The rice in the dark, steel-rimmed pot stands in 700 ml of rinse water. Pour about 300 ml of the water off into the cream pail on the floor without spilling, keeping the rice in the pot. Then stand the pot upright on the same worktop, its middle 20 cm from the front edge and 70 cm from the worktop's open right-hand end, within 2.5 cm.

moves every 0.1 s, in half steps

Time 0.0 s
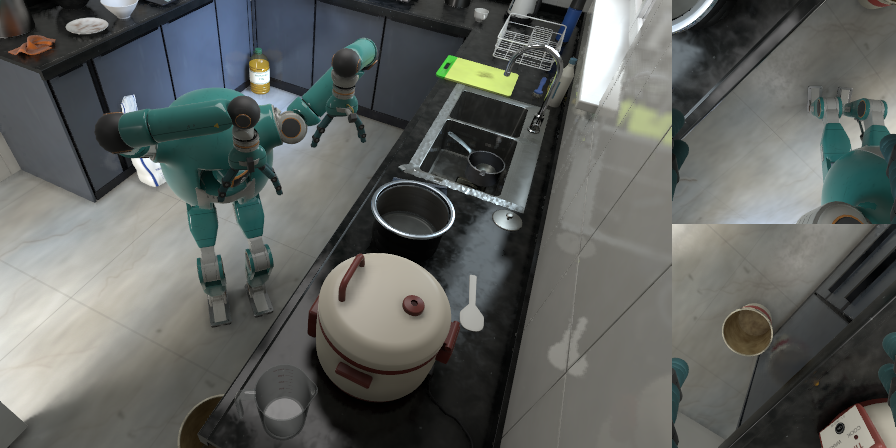C546 R459693463499600501595500532126t500425646i512574647m488574647e387653463 L516687521500600499405500467126t500575645i512426647m488426647e534655589

Rt500501500i500499500m500499500
R506500503t500509500i500491500m500491500 L502496496498498502500
R514500505500502498500t500512500i500488500m500488500 L509488493496496504500
R529500513503504494500t500511499i500489499m500489499 L518476484491490507500
R544500520503506490500t500508499i500490499m500490499 L528464477485484511500
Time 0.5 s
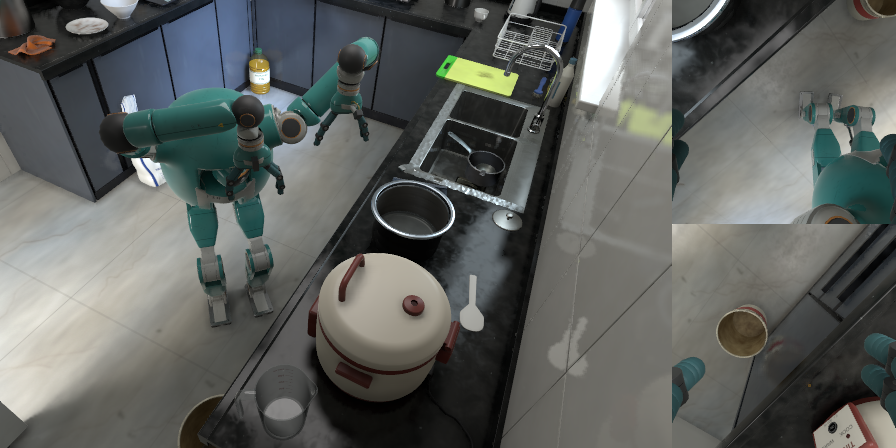C546 R463693465502600501595498531108t500437646i512562647m488562647e390653464 L518684519497600496407496464126t500575645i512426647m488426647e534655589

R558502526503510488500t500506500i500489500m500489500 L539454472479480512500
R572504529503512488500t500506500i500488500m500488500e544500520 L549444470477478514500
R581506534503512486500t500506500i500488500m500488500e550502523 L559440473474474516500
R587508538504512482500t500507500i500488500m500488500e552506523 L565438476474472516500
R589510538504514482500t500508500i500488500m500488500e552510525 L570438482473472514500
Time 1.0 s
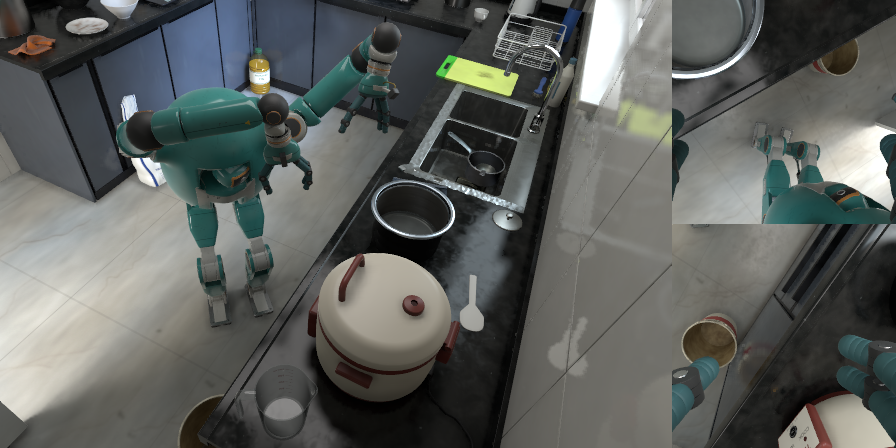C546 R486695474516599504597484519078t500448646i512542647m488542647e402654469 L534667510485594469421470446126t500575645i512426647m488426647e536656588

R589510536504514482500t500509500i500495500m500495500e554510529 L573438489473472514500
R589512538504512482500t500509500i500495500m500495500e551510531 L577440497473472514500
R589514538502514482500t500509500 L580442503475470512500
R589516538500514482500t500509500i500497500m500497500 L577446509475470512500
R587518538502512480500t500503500i500494500m500494500 L575450515475472510500
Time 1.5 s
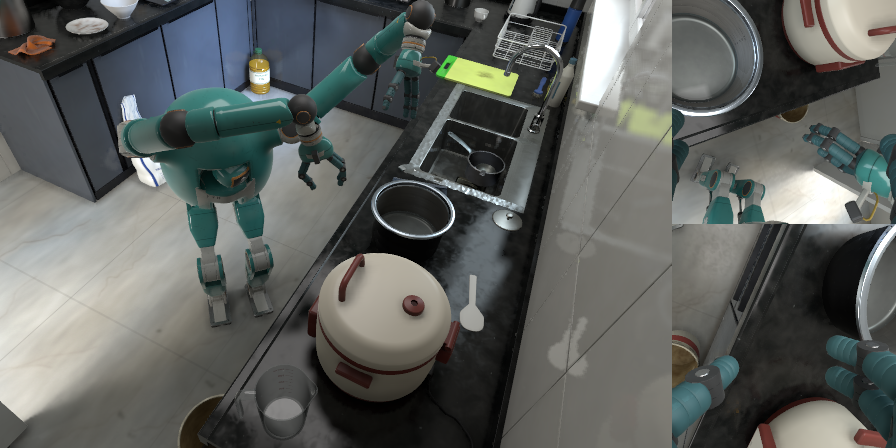C546 R511699485532595502594468506057t500461646i512536647m488536647e418658478 L555651510486581443443446438126t500575645i512426647m488426647e537657588

R587520538502514480500t500512498i500488498m500488498 L571456519477474508500
R587522536500514482500t500505499i500497499m500497499e552520549 L564462522481478508500
R585524536500512482500t500500501i500504500m500504500e551522553 L554468523483480506500
R579526536500512484500t500496501 L544476520487482505500
R571530531500512484500i500504501m500504501 L533482515490488503500
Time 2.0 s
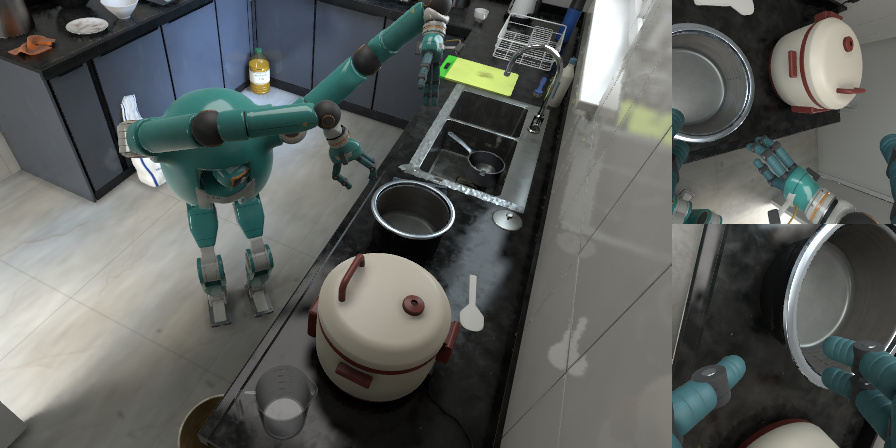C546 R533705494545589498589455496051t500465646i512533646m488533646e433665491 L570642515492570429459433438126t500575645i512426647m488426647e538658587

R564530526498512484500 L519488510494492501500
R554530523497510488500 L510494505
R542526520499506490500 L504498502
R531522513499504492500
R520516506499504494500
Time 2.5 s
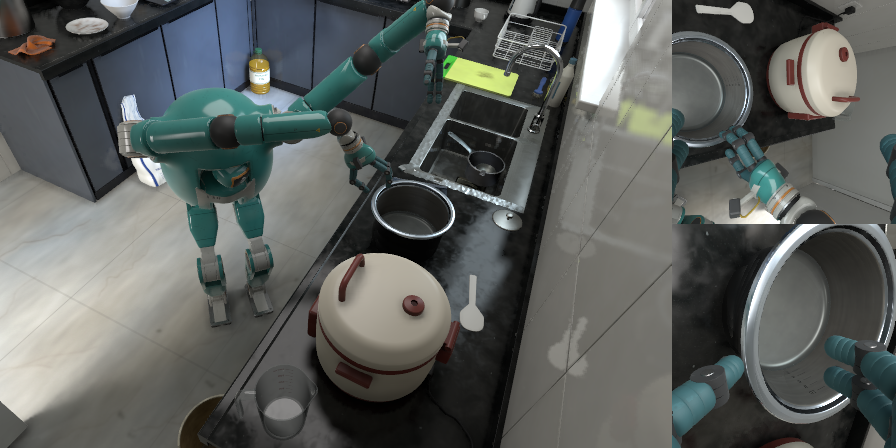C546 R546712499554584493583445490054t500464646i512535647m488535647e441674501 L573640517494568427461431439126t500575645i512426647m488426647e538658587

R510508503
hold
hold
R494512495
R491526489
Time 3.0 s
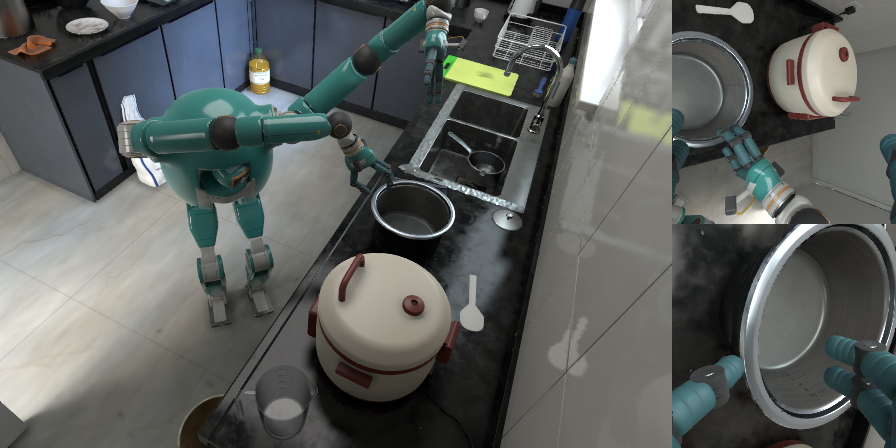C546 R547715499555583492582444489054t500464646i512535647m488535647e441675501 L573640517494568427461431439126t500575645i512426647m488426647e537658587

R493544485e490500473
R497558488t500504500i500496500m500496500
R501564492t500512500i500488500m500488500
R505564494t500512500i500488500m500488500
R506562499t500512500i500488500m500488500
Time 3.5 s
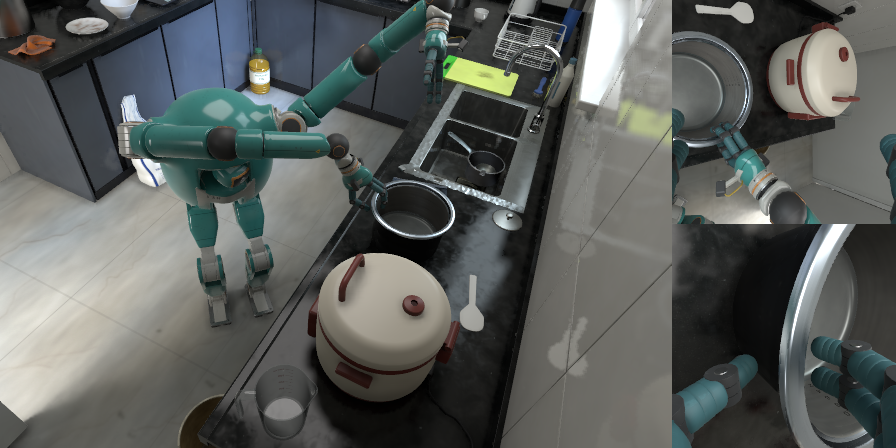C546 R547729496555583492582444489036t500473646i512526647m488526647e440679495 L573640517494568427461431439126t500575645i512426647m488426647e537658587

R506558499t500508498i500494499m500494499
R504542500t500503500i500497500m500497500
R504526500t500507498i500494499m500494499
R502514500t500515494i500488496m500488496
Rt500502499i500498499m500498499
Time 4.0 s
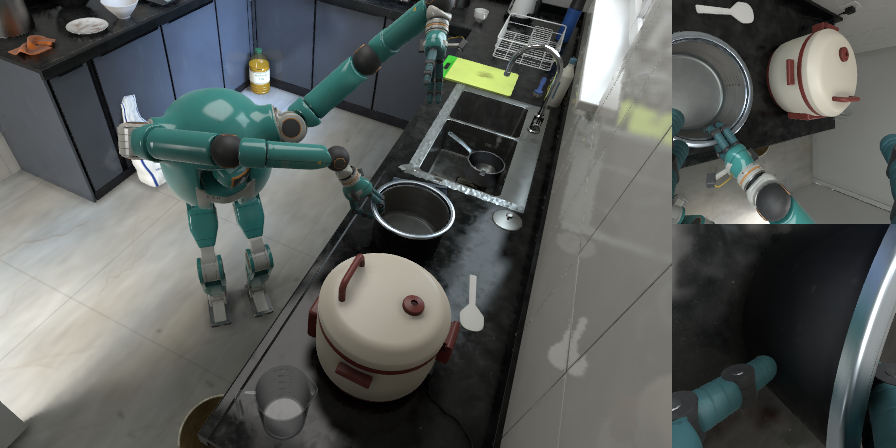C546 R548740496556583492582444489008t500489642i512514645m488514645e441684494 L573640517494568427461431439126t500575645i512426647m488426647e537658587

Rt500494502i500504501m500504501
Rt500496504i500505502m500505502
hold
Rt500503501m500501501
Rt500505500
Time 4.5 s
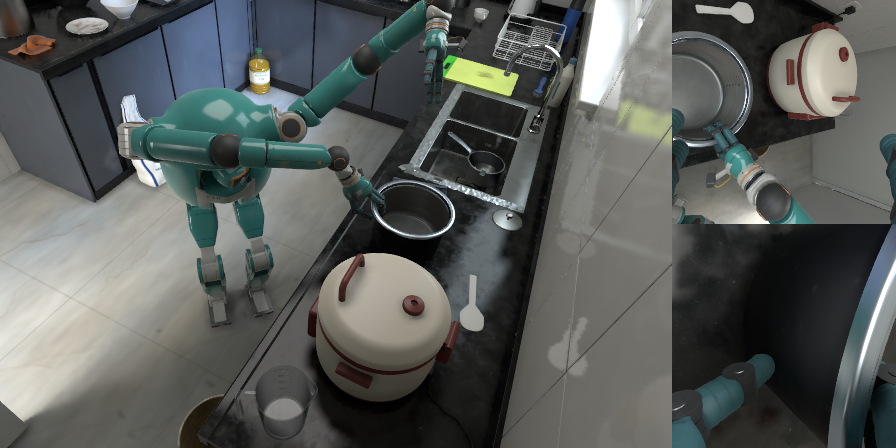C546 R548740496555583492582444489017t500485646i512519647m488519647e441684494 L573640517494568427461431439126t500575645i512426647m488426647e537658587

Rt500505500
Rt500505500
Rt500505500
Rt500505500
Rt500505498i500495499m500495499
Rt500504497m500495498
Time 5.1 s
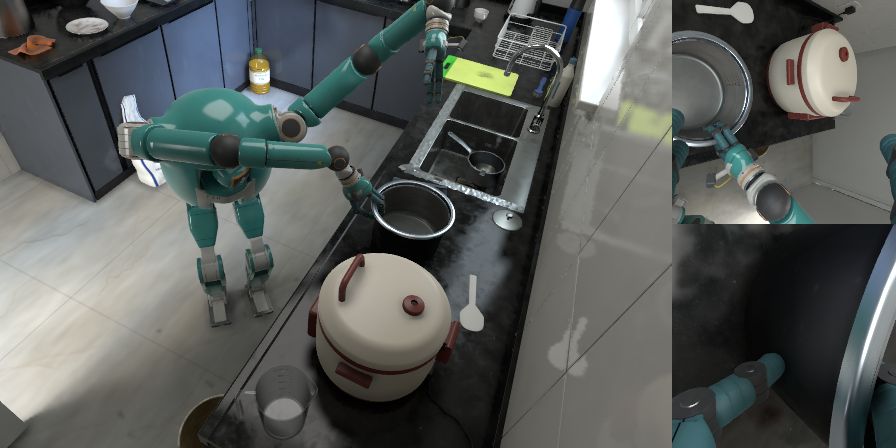C546 R548740496555583492582444489009t500492646i512518646m488517647e441684494 L573640517494568427461431439126t500575645i512426647m488426647e537658587

Rt500505497i500494498m500494498
Rt500505498i500496499m500496499
R500500500m500498500
Rt500506498m500498500
hold
Rt500507497i500495499m500496499
R500494500499500494500
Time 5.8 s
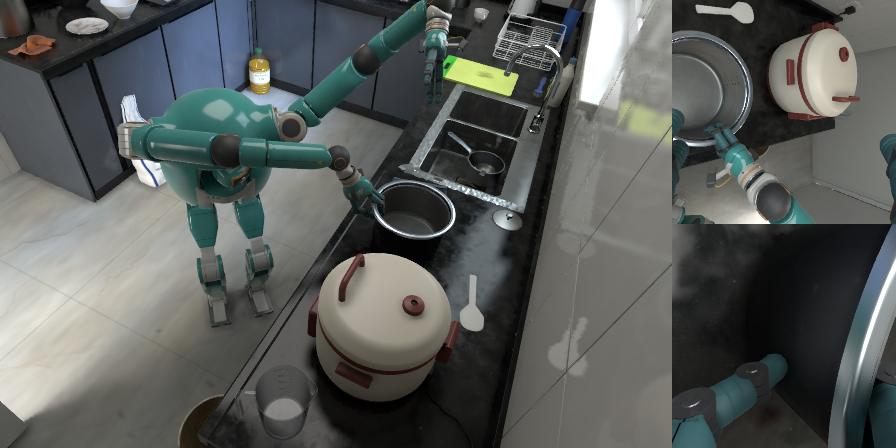C546 R548739496555583492582445489005t500494645i512516646m488515646e442685494 L573640517494568427461431439126t500575645i512426647m488426647e537658587

R500488500499500488500t500508496i500494498m500494498
R500476500498500484500e480462482
R500466500498500482500t500510495i500493498m500494498
R500460498499500486500
R500462498t500512494i500491497m500493498
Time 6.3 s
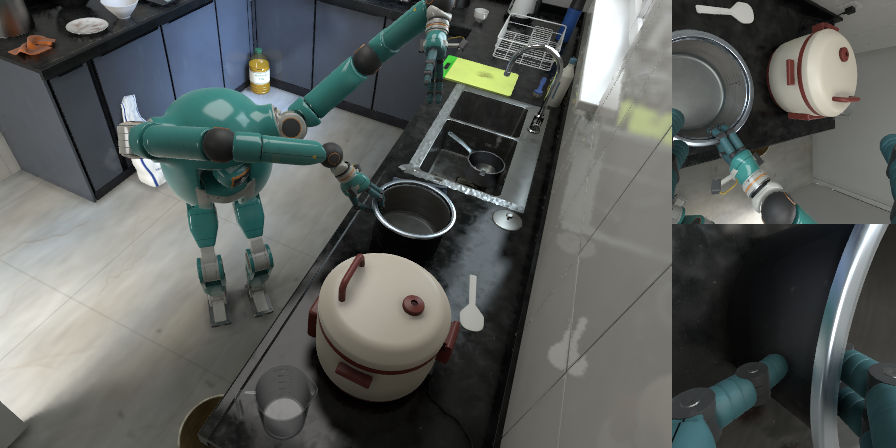C546 R548733496564577491576436489004t500494644i512515646m488515646e438677491 L573640517494568427461431439126t500575645i512426647m488426647e538658587

R500462500
R498470502t500512494i500489496m500490497
R498478500
Rt500515493i500487495m500489496
R500492500499500494500
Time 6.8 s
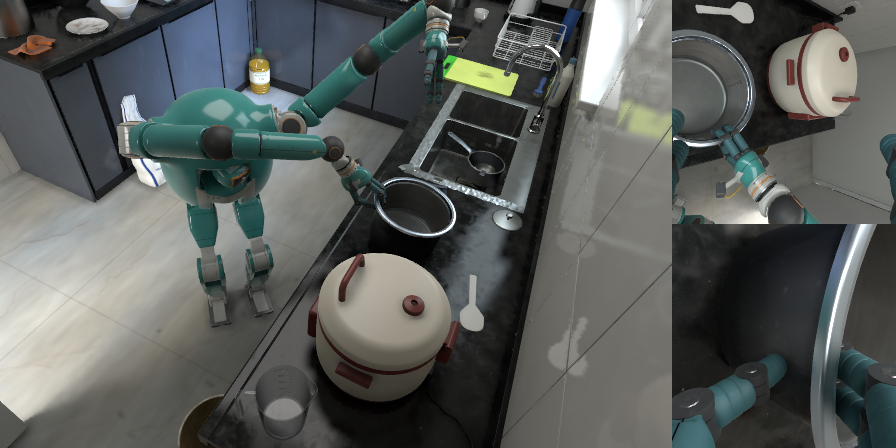C546 R548729496563578491577437489005t500493645i512515647m488515647e438676491 L573640516494568427461431439126t500575645i512426647m488426647e538658587

R500494500499500492500t500517491i500487494m500488494
hold
R502492498499500492500t500518490i500486493m500487494
hold
Rt500520489i500485493m500486494
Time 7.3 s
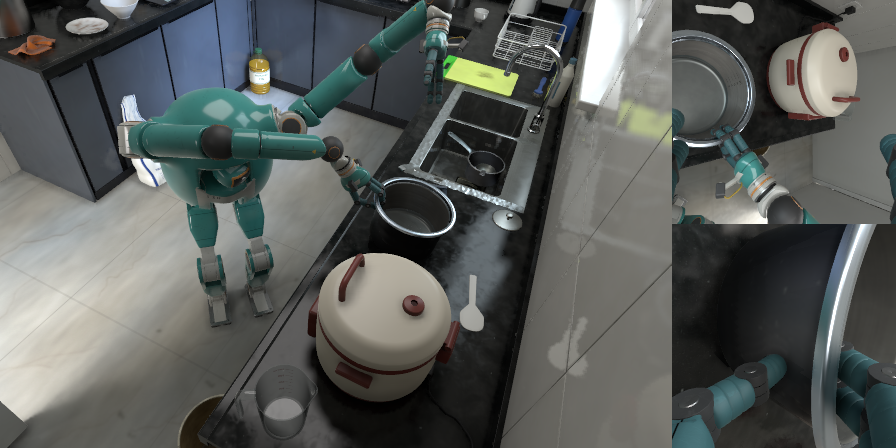C546 R548729496563577491576436489005t500493644i512515646m488515646e437675491 L573640516494568427461431439126t500575645i512426647m488426647e538658587

hold
Rt500521489i500483493m500484494
Rt500522488i500483492m500484493
R504490498
Rt500523487i500482492m500483492
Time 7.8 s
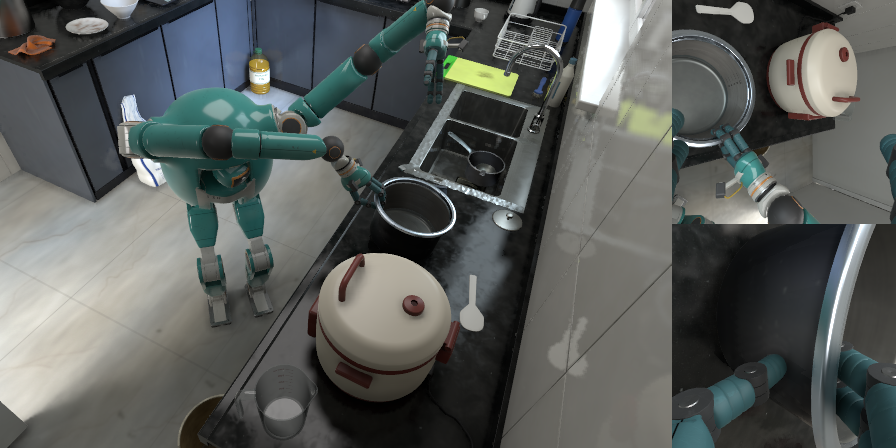C546 R548729496563577491576436489005t500493644i512515646m488514646e437675491 L573640516494568427461431439126t500575645i512426647m488426647e538658587

hold
Rt500525486i500481491m500481492
hold
R500494500t500526484i500480490m500480490
R500500500
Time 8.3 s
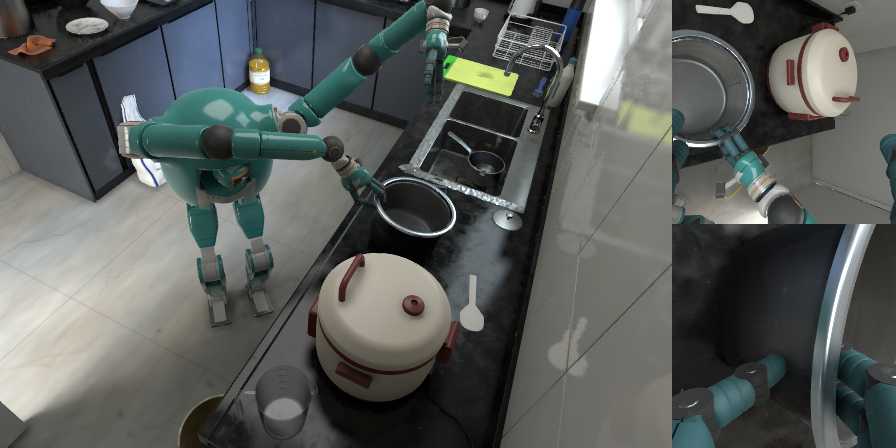C546 R548729496563577491577436489004t500493644i512515646m488514646e437676491 L573640516494568427461431439126t500575645i512426647m488426647e538658587

R498506500t500527484i500479490m500479490
R494512499
R492514499
R494512499
R500512502500500500500t500516492i500487495m500487495
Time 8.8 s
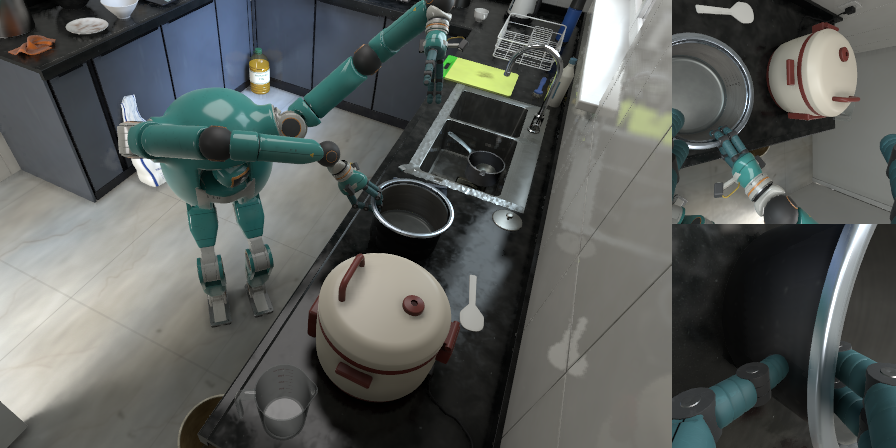C546 R546733496564576491575435489002t500494644i512514646m488514646e436675489 L573640516494568427461431439126t500575645i512426647m488426647e538658587

Rt500502499i500498499m500498499
Rt500498500i500501500m500501500
Rt500497500i500503500m500503500
Rt500498499i500504500m500504500
R498504500t500494499i500506500m500506500
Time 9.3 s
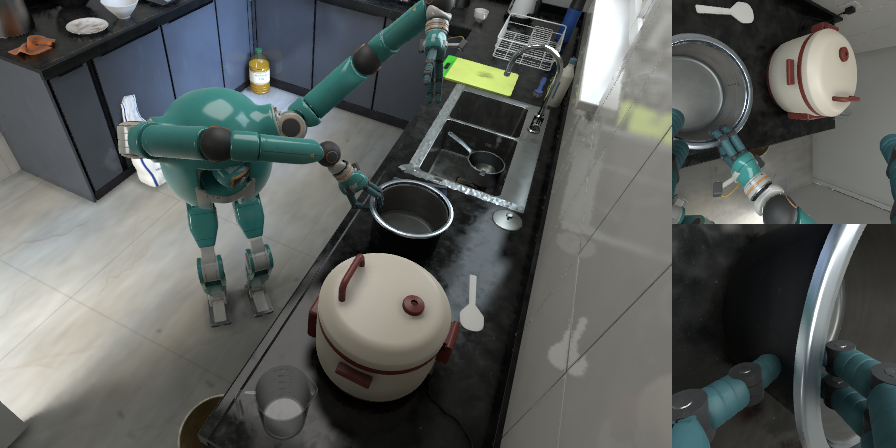C546 R547733496564576491575435489011t500489645i512517646m488517646e437676489 L573640517494568427461431439126t500575645i512426647m488426647e538658587

Rt500491500i500503500m500503500
Rt500492501i500500501m500501500
R500504500i500499500
R500510500502500504500i500499500
R502516500501500508500
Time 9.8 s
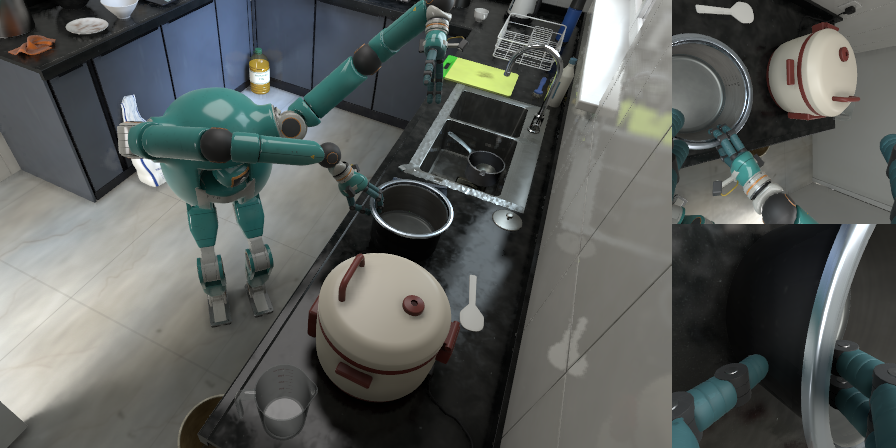C546 R546734496563577491576436489021t500481645i512519646m488519646e437677489 L573640517494568427461431439126t500575645i512426647m488426647e538658587

R502522500501500512500
R500522500501500512500
R500518502501500510500
R500512500501500508500
hold
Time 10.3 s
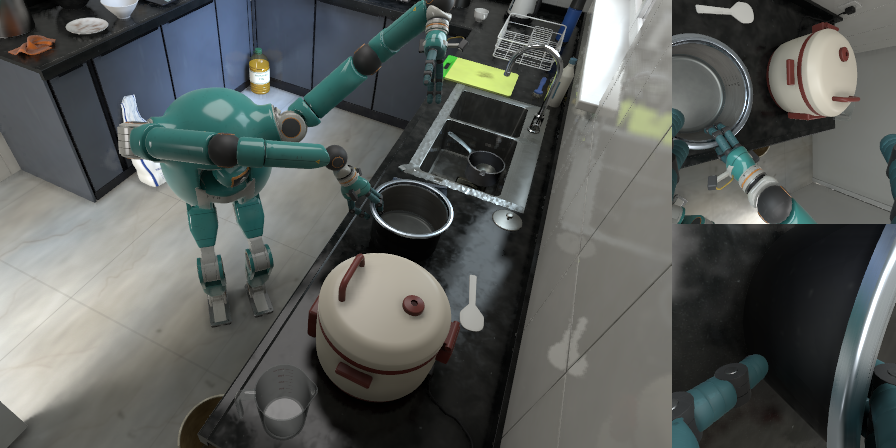C546 R547739496555583492582444488021t500480645i512519646m488519646e440683492 L573640517494568427461431439126t500575645i512426647m488426647e538658587

R500502500
Rt500502500i500498500m500498500
Rt500504500i500500501m500496500
Rt500504500i500501500m500496500
Rt500504500m500501500
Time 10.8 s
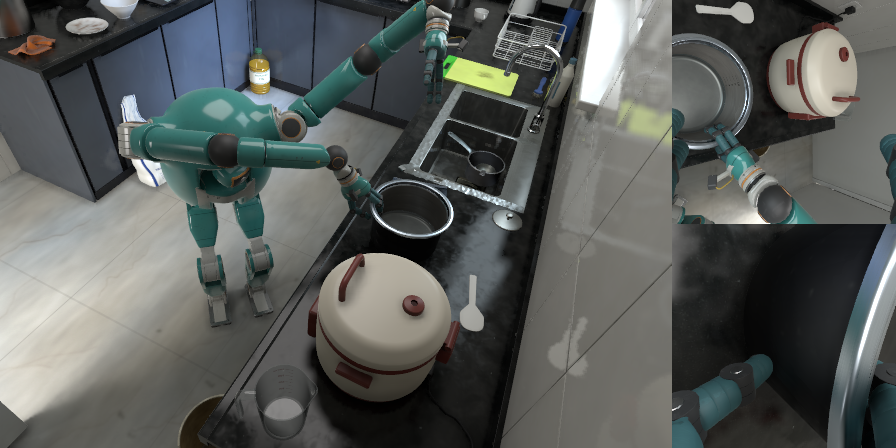C546 R547739496555583492582444488016t500484645i512519647m488516646e440683493 L573640517494568427461431439126t500575645i512426647m488426647e538658587

Rt500504500
Rt500504500
Rt500504500
Rt500504500
Rt500504500
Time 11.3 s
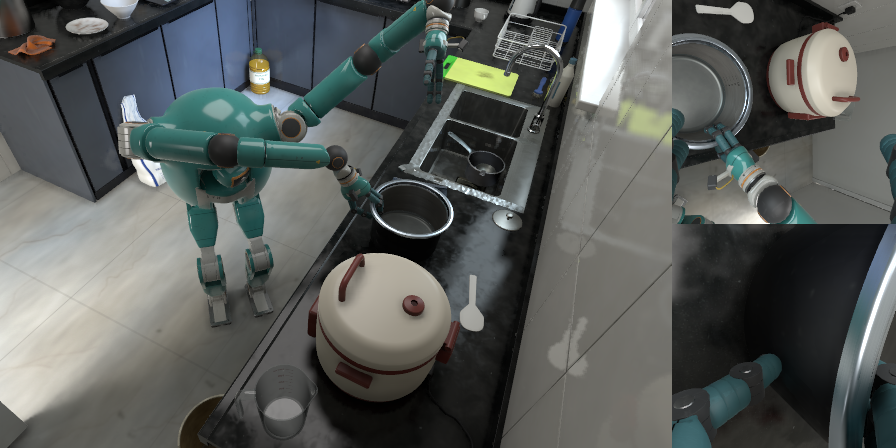C546 R546740497555583492582444488012t500490645i512519647m488518646e440683493 L573640517494568427461431439126t500575645i512426647m488426647e538658587

Rt500504500
Rt500501500i500499500m500499500
Rt500509495i500491497m500492497
Rt500519489i500483494m500483494
Rt500525483i500479491m500478491
Rt500522485m500481492
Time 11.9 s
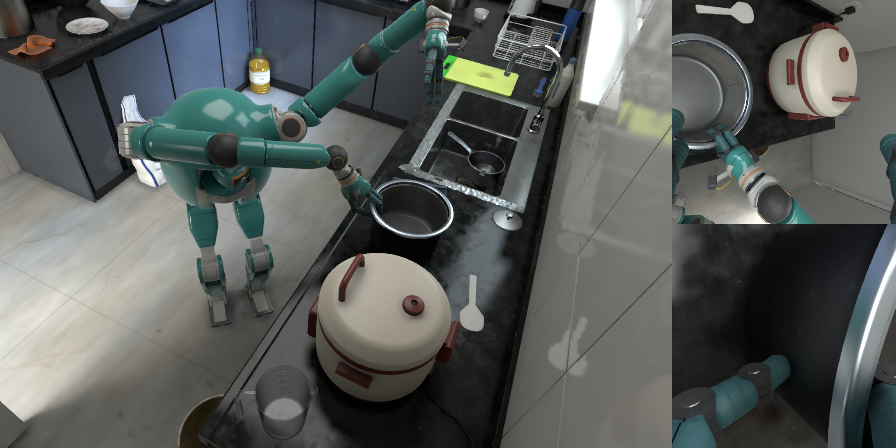C546 R546739497555583492582445488001t500496643i512514645m488514645e441683493 L573640517494568427461431439126t500575645i512426647m488426647e538658587

Rt500522486i500482492m500481492
hold
Ri500481492
Rt500521487
hold
R500498500
R500496500499500494500e496484498
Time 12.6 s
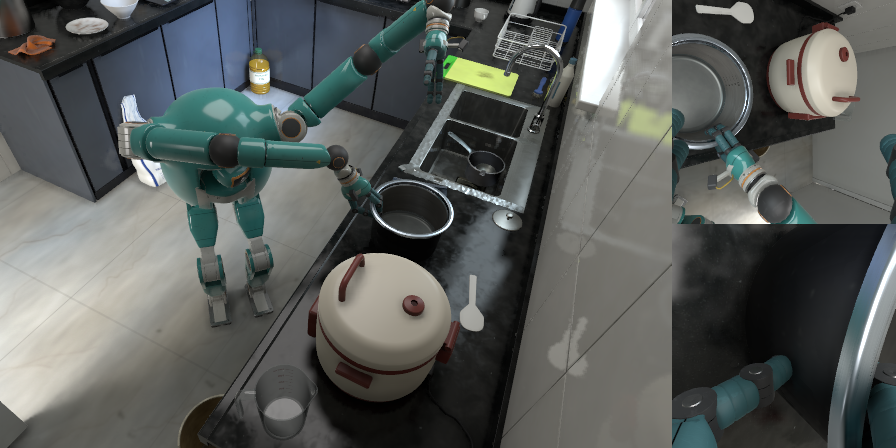C546 R546739497554584493583445488000t500497642i512514645m488514645e441683493 L573640517494568427461431439126t500575645i512426647m488426647e538658587

R500492500499500492500
R500486498499500490500
R500478498497500486500
R502470498498500484500
R502464498498500484500
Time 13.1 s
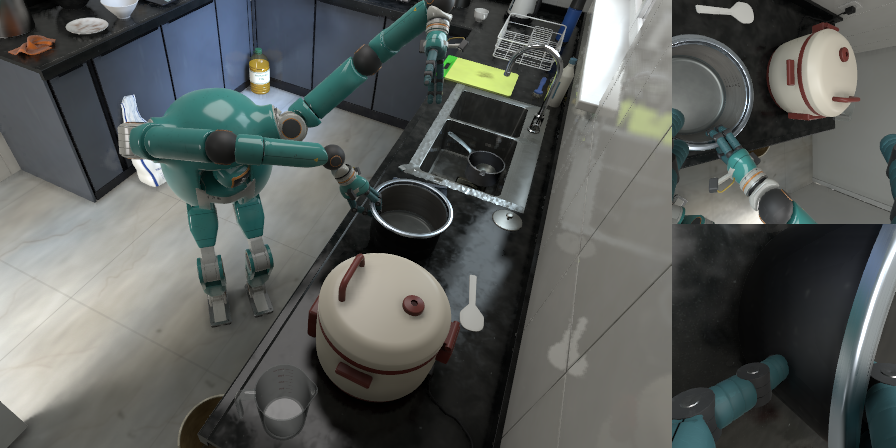C546 R546738497558581492580441489001t500494644i512513645m488512645e439679491 L573640516494568427461431439126t500575645i512426647m488426647e537658587

R502462498498500484500
R500456498498500484500i500484493m500483492
R500458498498500484500
R502466498
R504478500499500488500
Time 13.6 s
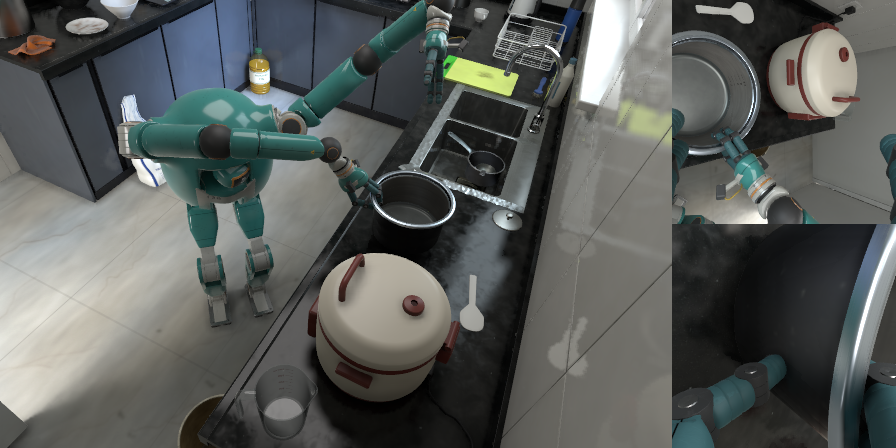C546 R546730497563577491577437489002t500493644i512512645m488512645e436674490 L573640516494568427461431439126t500575645i512426647m488426647e537658587

R502484498
R502488498499500488500
hold
hold
hold
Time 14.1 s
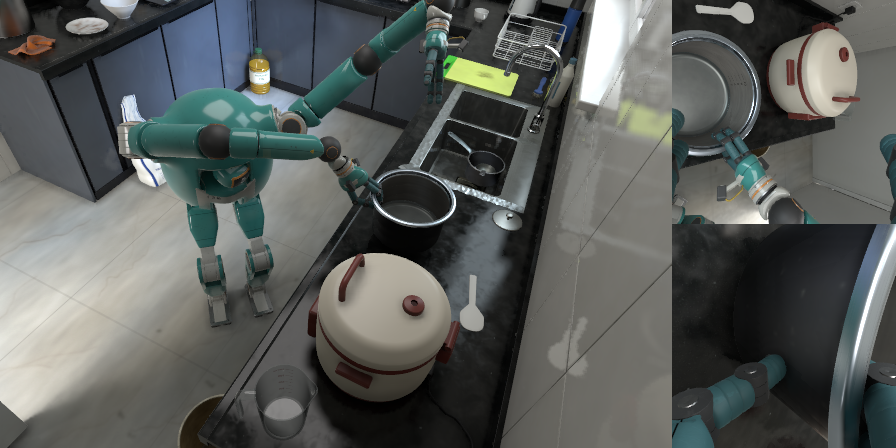C546 R546729497564577492576436489002t500493644i512512645m488512645e436674490 L573640516494568427461431439126t500575645i512426647m488426647e537658587

R502490498497500488500
R498488496
R489484493
R475478492
R457472486e466458475
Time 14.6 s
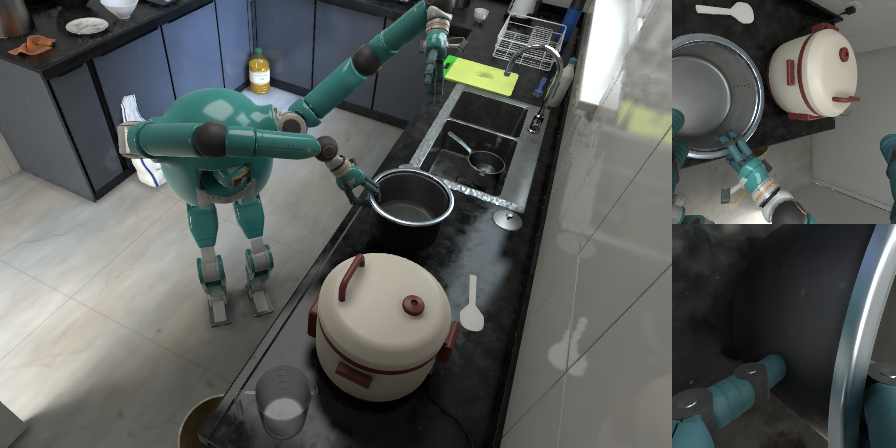C546 R543728496564576491575435490002t500493644i512512645m488512645e433671487 L573640516494568427462431439126t500575645i512426647m488426647e537658587

R440470478e451450467 Le502500504
R420474470499500492500e437452446
R411472466e426460435
R403480465501498490500e416478428 L498502498500500500500
R403478465501496490500e413476440
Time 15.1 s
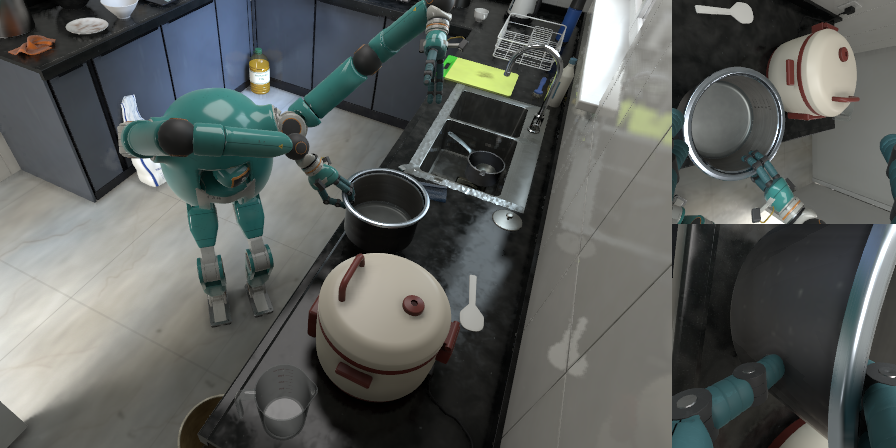C546 R521723488564577492576436490003t500492644i512512645m488512645e415661472 L573640516494568427461431439126t500575645i512426647m488426647e537658587

R401480465499496490500e408476451
R399482466499496492500e404480457
R401480467499496492500e403484465
R401482465499496492500e400492469 L498500502
R401484465499494492500e396500472
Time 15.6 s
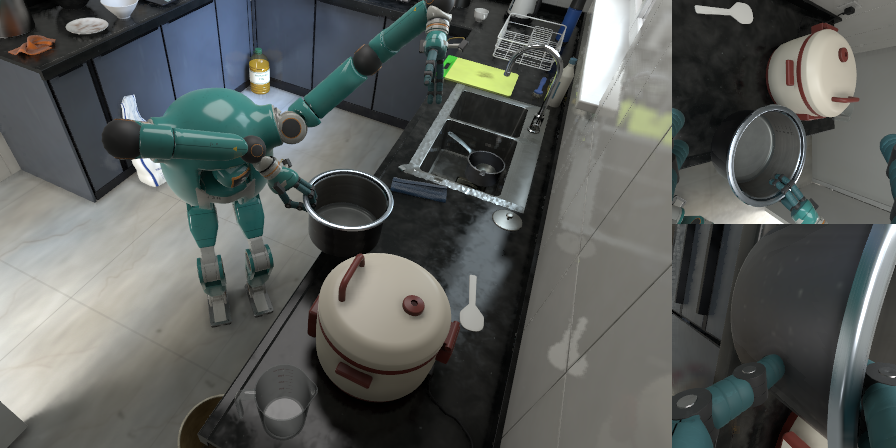C546 R494720480564577494576436493003t500492644i512512645m488512645e388656461 L573640516494568427461431439126t500575645i512426647m488426647e538658588

R401484465499494490500
R401486465499494490500
R401488463499494492500
R401492461501496492500
R401496459501496492500e389530504
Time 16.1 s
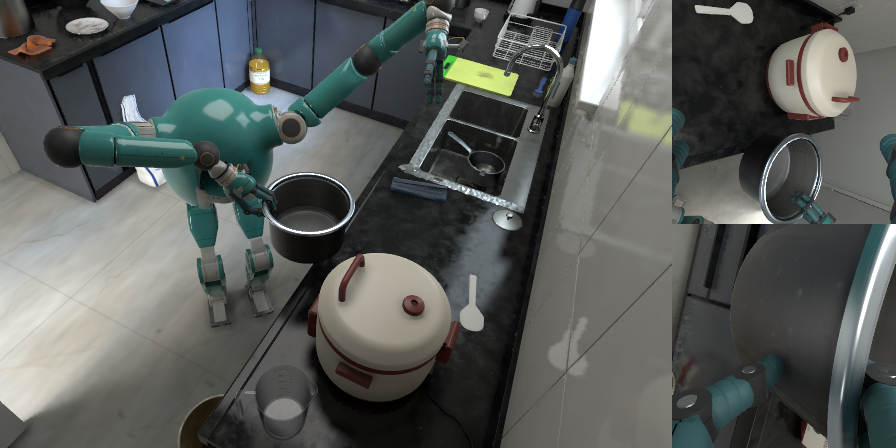C546 R466719470564577497577436497003t500492644i512512645m488512645e357660456 L573640516494568427461431439126t500575645i512426647m488426647e538658588

R404500457499494492500e395532510 Le496498500
R406504455499494494500
R406510453500496498500
R410510449500496500500
R416514450500496504500t500527484i500486493
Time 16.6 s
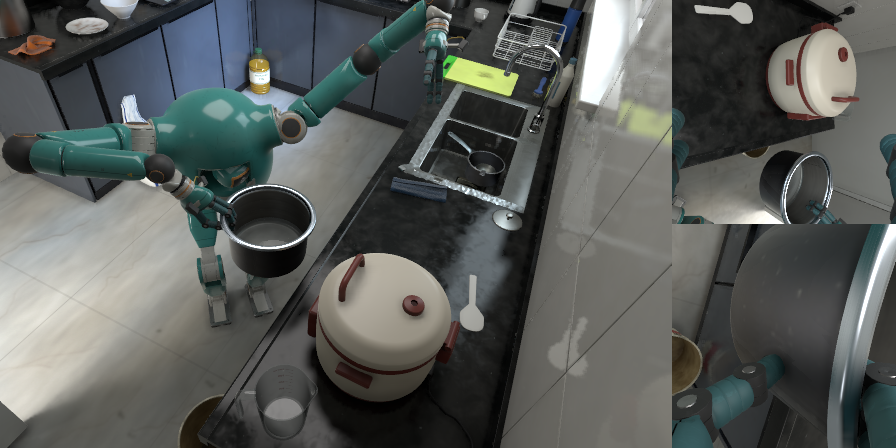C546 R440722458560580500580440501003t500492644i512512645m488512645e330670461 L573640516494568427461431439126t500575645i512426647m488426647e537657588

R420518448499496506500
R427522447501498508500e466518519
R431526443501498510500e479510510 Le498500498
R437530442499498512500e491512505
R443532444499498514500e501514494 Le498502496
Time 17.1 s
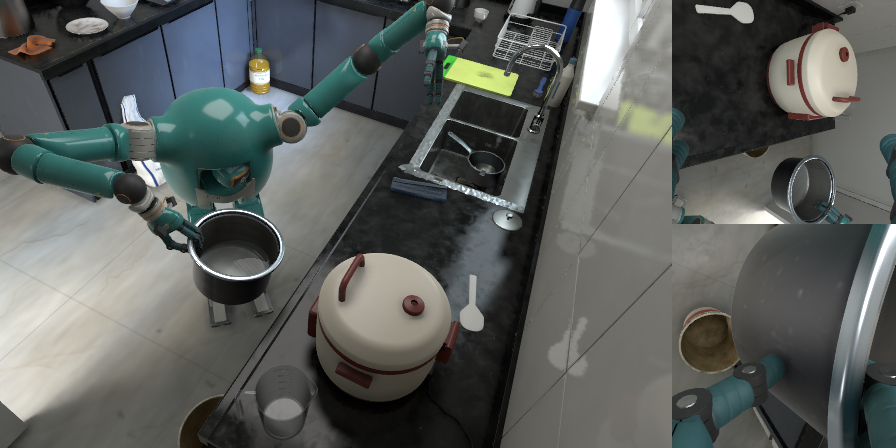C546 R420731443545589501589455503003t500492644i512512645m488512645e322674464 L573641516494568427461431439126t500575645i512426647m488426647e538658588

R449534441499500514500e513510493
R453540441500500516500e522514484
R462536438499500516500e530508479
R468538437499500516500e534510475
R472542437499500516500e541516470
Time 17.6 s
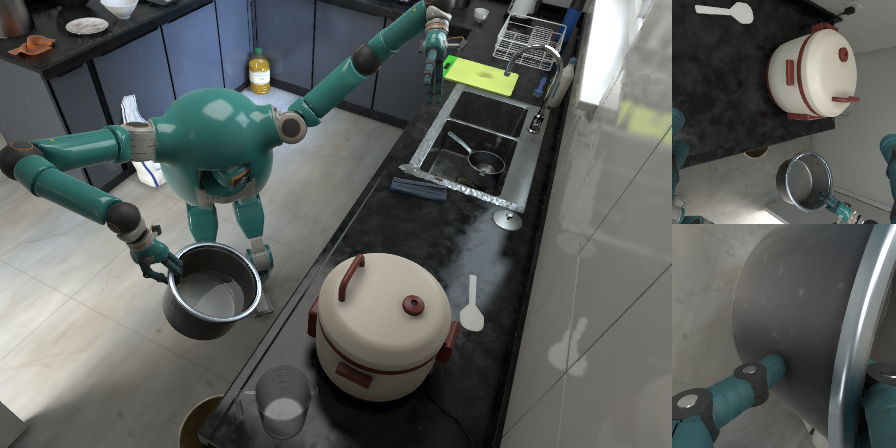C546 R407744426523597501597477504003t500493644i512512645m488513645e328676459 L573640516494568427461431439126t500575645i512426647m488426647e537658588

R476544435499502516500e547518466
R480548436499502516500
R484548434499500516500
R486550432499500514500
R486550434497502510500
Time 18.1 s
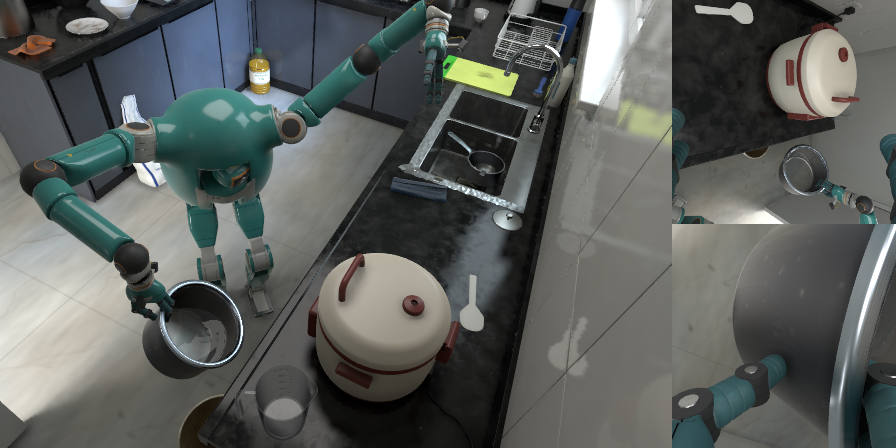C546 R401759407500600500600500503002t500494644i512513645m488513645e343682450 L573640516494568427461431439126t500575645i512426647m488426647e537658588

R484550434497502508500
R482546438499502506500
R477538442500500502500
R475528449498500498500
R473516461498500496500i500482492m500481491
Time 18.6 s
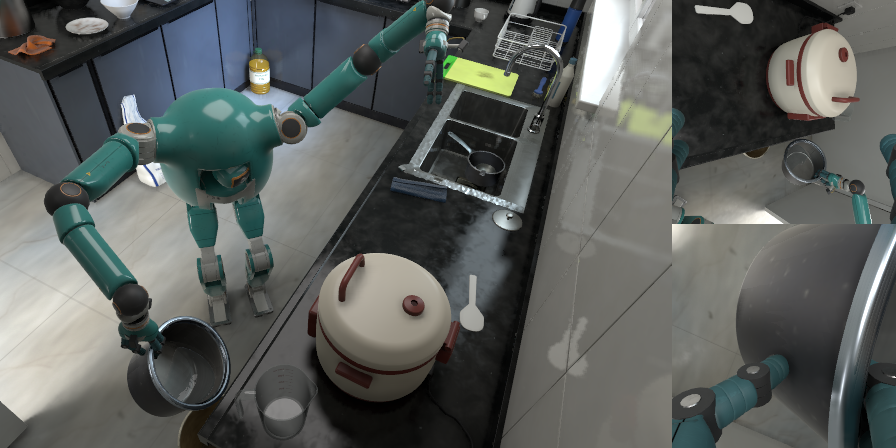C546 R395773390490599500599510502001t500495643i512514645m488513645e354692445 L573640516494568427461431439126t500575645i512426647m488426647e537658588

R475506471
R482496480499500494500e512504497 Le500502500
R489492489e510498499 Le500502500
R494490497e502502500 Le500502500
R498490502499500494500e498500500
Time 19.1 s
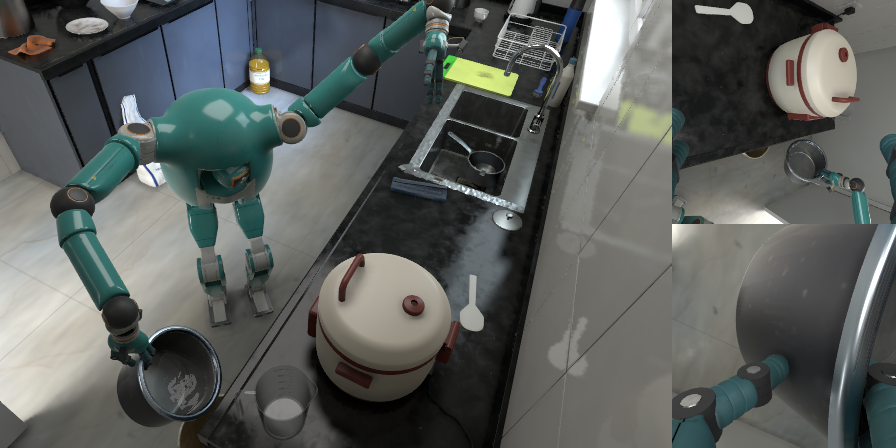C546 R390775385488599500599512502001t500495643i512514645m488513645e356694444 L573640516494568427461431439126t500575645i512426647m488426647e538658588

Re498500500
Le498498502
hold
hold
Rt500521486i500480491m500480490
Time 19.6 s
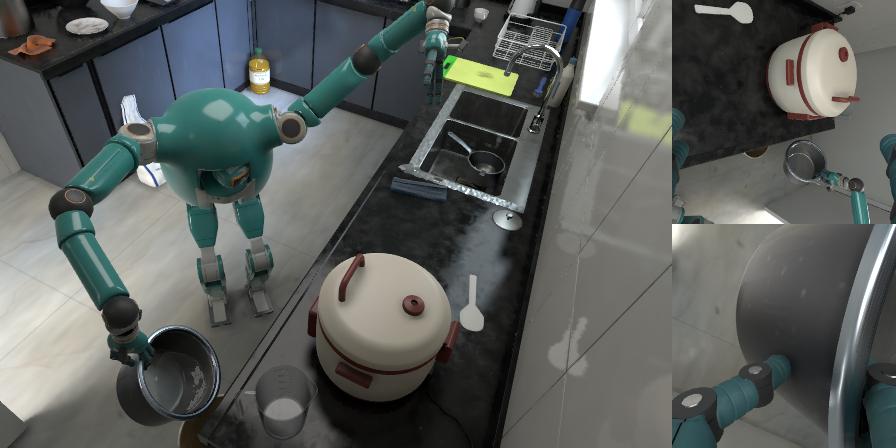C546 R389776386488599500599512502001t500496643i512514646m488514646e355695444 L573640516494568427461431439126t500575645i512426647m488426647e537657588

hold
hold
R502496500501500494500 L500502500
R500504502503500494500e500516498 L500510500e502512496
R500512504e490536495 L502520500e503522494
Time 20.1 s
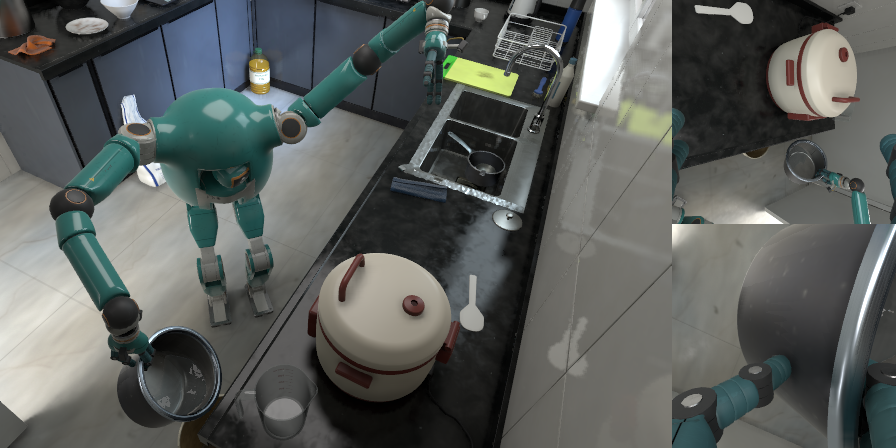C546 R390777385488599500599512502000t500497643i512514646m488514645e356696444 L573641516494568427461431439126t500575645i512426647m488426647e538658588

R502520504501500494500e482550496 L502528500e503532494
R500524500e482556496 L500534500e502538496
R500534502e482562494 L500542502500500500500e506546497
R500540502e484564495 L500546502e510552501
R502540500e488560495 L500548502e510552503
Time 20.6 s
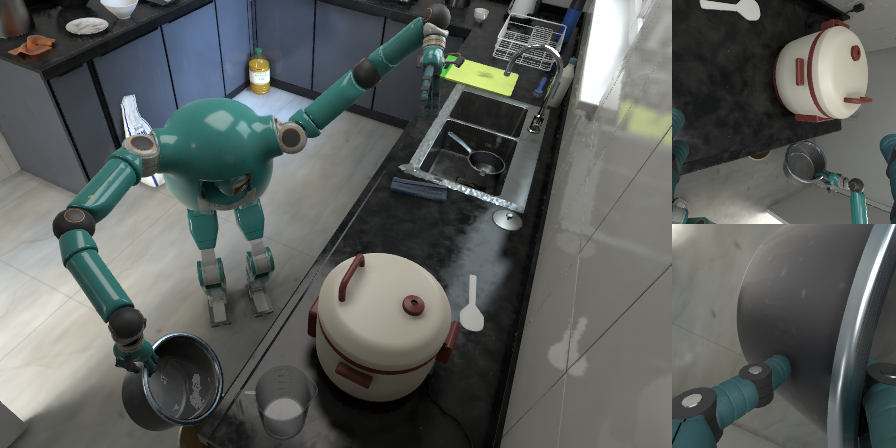C546 R390788386487599501599513503000t500497643i512514646m488514645e352712442 L573652515494568427461431439126t500575645i512426647m488426647e539670587

R500536500e488556497 L500546502e508550501
R500530502t500521488m500479490e490552497 L500542504e504544498
R500530502e490550497 L500540504e504542496
R502530502e492548495 L500538502e503540494
R502530502e492548495 L500540500e503540494
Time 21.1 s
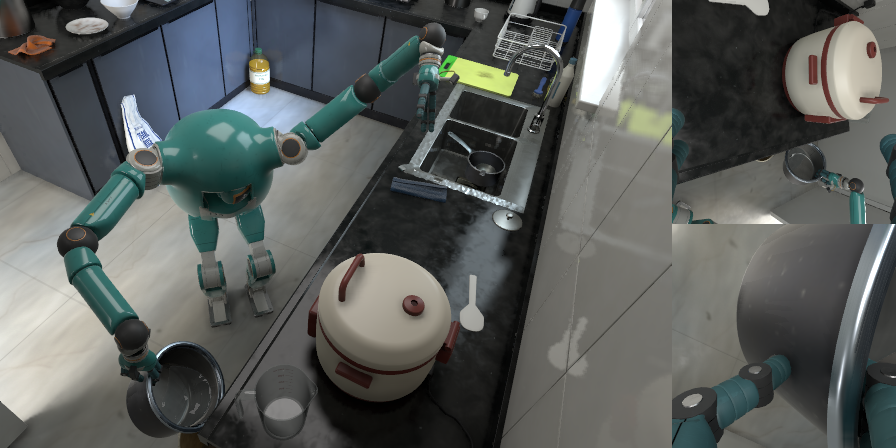C546 R390800386487599501599513503000t500496643i512514646m488514646e350727441 L573664515494568427461431439126t500575645i512426647m488426647e541683587

R500532500e490550495 L500540502e504544496
R500532502e492550495 L500540504e504542496
R502532502e492550495 L500542502e504544496
R500530500501500494500e492548495 L500540502e503542494
R500534502e492550495 L500542502e503544494
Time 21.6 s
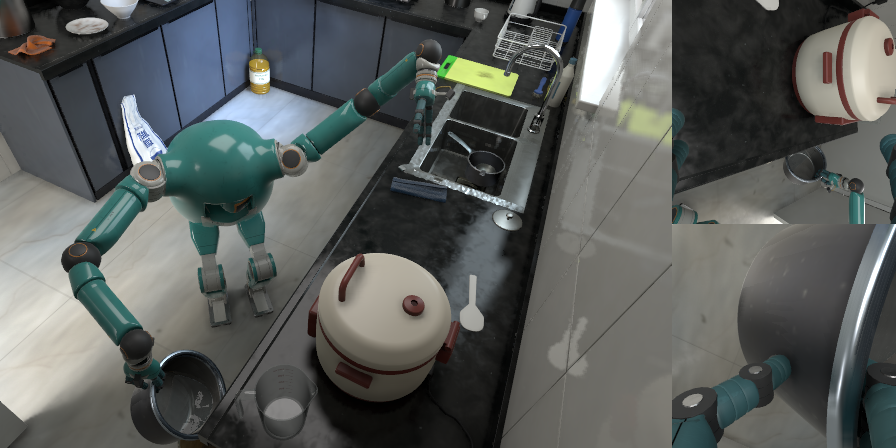C546 R390811386487599501599513502000t500496643i512514646m488514646e348742440 L573676515494568427462431439126t500575645i512426647m488426647e542696586

R500532502e490548495 L500538502e503542494
R500528502e490546495 L500536502e503540492
R500530500e490548495 L500540502e503542494
R502530500e490548495 L500540502e501542492
R502530500e491548493 L500538502e501540490
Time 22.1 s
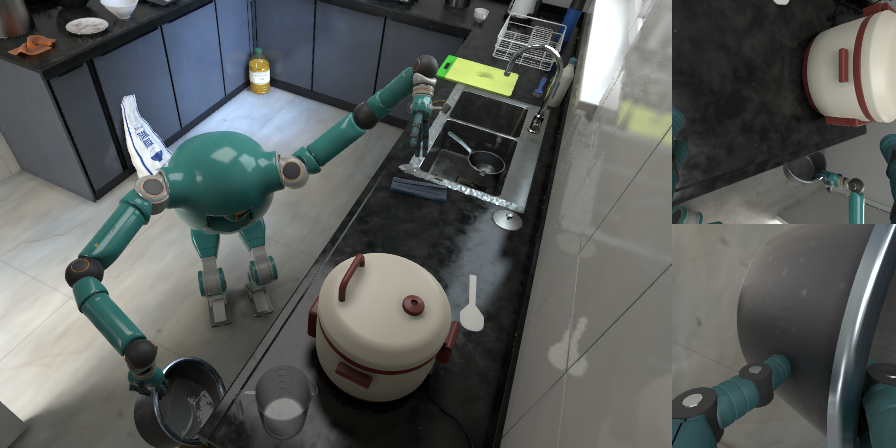C546 R390822386487599501599513503000t500496643i512514646m488514646e346756438 L573687515494568427461431439126t500575645i512426647m488426647e543708585

R500530500e489550493 L500538502e501542490
R500532502e488552495 L500540502e503544492
R502530502e490550495 L500540502e501544492
R500530500e491550493 L500538504e501542490
R500528500t500520488i500480490m500478489e489550493 L498538504e501542490
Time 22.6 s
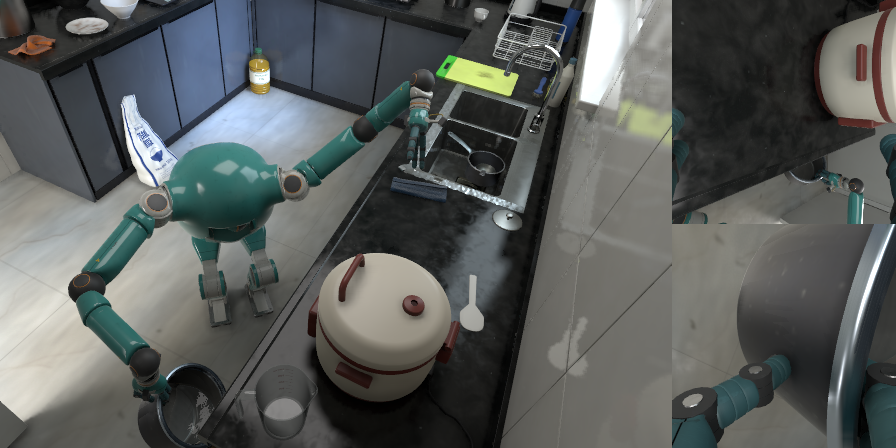C546 R390832386487599501599513503000t500496643i512514646m488514646e344770436 L573697515494568427461431439126t500575645i512426647m488426647e544720583

R500526502e488550495 L498536504e499540490
R502526502499500492500e490552495 L500536504e499540490
R500522500e490550495 L500532504e497536490
R500516500e491546493 L499526506e493530485
R500506502e494536495 L497516506e493520487
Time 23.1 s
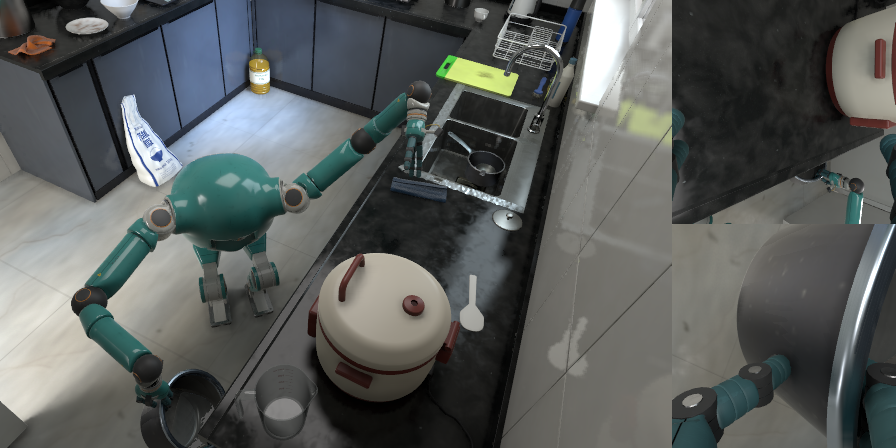C546 R390842385487599500599513502000t500496643i512514646m488514646e342785435 L573707516494568427462431439126t500575645i512426647m488426647e543730580

Re496524500 Le497510494
L500500504
hold
hold
hold
